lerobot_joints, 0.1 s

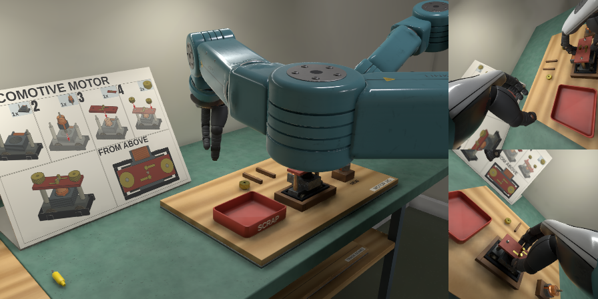R joints 104 8 -109 98 57 -79 107, 512 8 97, 0 0 -100, 99 -15 0, 29, tips 15 25 124, 24 70 125, 7 70 125. L joints 95 44 -83 79 93 -58 -10, 613 210 171, 0 0 -100, -72 69 0, 41, tips 15 -19 124, 24 -75 126, 6 -75 125. Torso joints 295. Base. Camera 114 822 472, 57 -74 -36, -79 -61 1
{"right_j1.pos": 104.3, "right_j2.pos": 7.9, "right_j3.pos": -108.9, "right_j4.pos": 97.9, "right_j5.pos": 56.7, "right_j6.pos": -79.2, "right_j7.pos": 106.7, "right_grip.pos": 30, "right_thumb_x.pos": 15.1, "right_thumb_y.pos": 25.3, "right_thumb_z.pos": 124.1, "right_index_x.pos": 23.5, "right_index_y.pos": 69.6, "right_index_z.pos": 125.0, "right_middle_x.pos": 6.5, "right_middle_y.pos": 69.6, "right_middle_z.pos": 124.7, "left_j1.pos": 94.8, "left_j2.pos": 44.0, "left_j3.pos": -82.9, "left_j4.pos": 79.4, "left_j5.pos": 93.1, "left_j6.pos": -58.1, "left_j7.pos": -10.2, "left_grip.pos": 43, "left_thumb_x.pos": 15.2, "left_thumb_y.pos": -18.7, "left_thumb_z.pos": 124.0, "left_index_x.pos": 23.7, "left_index_y.pos": -75.2, "left_index_z.pos": 125.5, "left_middle_x.pos": 5.9, "left_middle_y.pos": -74.9, "left_middle_z.pos": 125.3, "t1.pos": 295.4, "forward.pos": 0.0, "left.pos": 0.0, "turn_left.pos": 0.0}

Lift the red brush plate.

{"right_j1.pos": 104.4, "right_j2.pos": 7.9, "right_j3.pos": -108.9, "right_j4.pos": 97.8, "right_j5.pos": 56.7, "right_j6.pos": -79.2, "right_j7.pos": 106.6, "right_grip.pos": 15, "right_thumb_x.pos": 16.2, "right_thumb_y.pos": 39.9, "right_thumb_z.pos": 120.2, "right_index_x.pos": 22.5, "right_index_y.pos": 61.8, "right_index_z.pos": 123.2, "right_middle_x.pos": 6.2, "right_middle_y.pos": 61.8, "right_middle_z.pos": 122.5, "left_j1.pos": 94.8, "left_j2.pos": 44.0, "left_j3.pos": -82.9, "left_j4.pos": 79.4, "left_j5.pos": 93.1, "left_j6.pos": -58.1, "left_j7.pos": -10.2, "left_grip.pos": 43, "left_thumb_x.pos": 15.4, "left_thumb_y.pos": -18.2, "left_thumb_z.pos": 124.0, "left_index_x.pos": 23.7, "left_index_y.pos": -75.4, "left_index_z.pos": 125.5, "left_middle_x.pos": 5.8, "left_middle_y.pos": -75.5, "left_middle_z.pos": 125.3, "t1.pos": 295.4, "forward.pos": 0.0, "left.pos": 0.0, "turn_left.pos": 0.0}
